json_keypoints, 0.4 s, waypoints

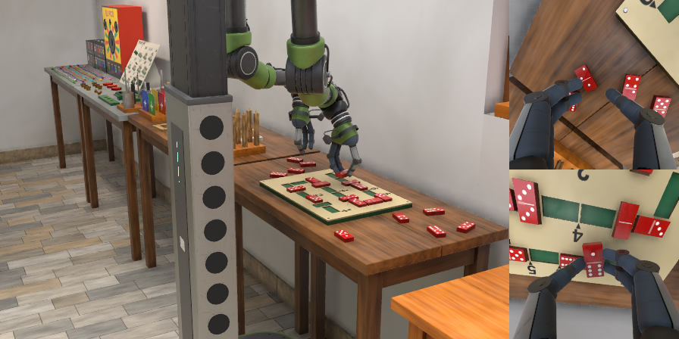R 355 46 868, 2 3 -100, -36 93 2, 22, tips 0 -20 145, 12 19 146, -12 19 147. L 354 328 873, 16 5 -99, -72 -68 -15, 34, tips 0 26 145, 12 -25 147, -12 -25 147. Base. Camera -584 -1649 1452, 34 90 -29, 93 -36 -2
{"right": {"points": [352.2, 42.2, 988.2, 362.8, 25.9, 867.9, 347.5, 65.5, 868.7], "thumb": [0.0, -20.2, 144.9], "index": [11.5, 19.4, 146.5], "middle": [-11.5, 19.3, 146.6]}, "left": {"points": [335.2, 321.3, 991.4, 334.9, 309.4, 869.0, 373.2, 346.0, 877.1], "thumb": [0.0, 25.9, 145.4], "index": [11.5, -25.0, 146.8], "middle": [-11.5, -24.7, 146.7]}, "base": [0.0, 0.0, 0.000]}

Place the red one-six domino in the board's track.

{"right": {"points": [370.8, 114.7, 988.3, 384.0, 109.0, 868.4, 358.1, 120.2, 868.3], "thumb": [0.0, -11.9, 141.8], "index": [11.5, 12.3, 144.5], "middle": [-11.5, 12.2, 144.6]}, "left": {"points": [340.5, 388.9, 982.0, 332.5, 382.1, 859.5, 375.7, 412.5, 866.6], "thumb": [0.0, 25.6, 145.3], "index": [11.5, -25.1, 146.8], "middle": [-11.5, -23.9, 146.6]}, "base": [0.5, -0.3, 0.001]}
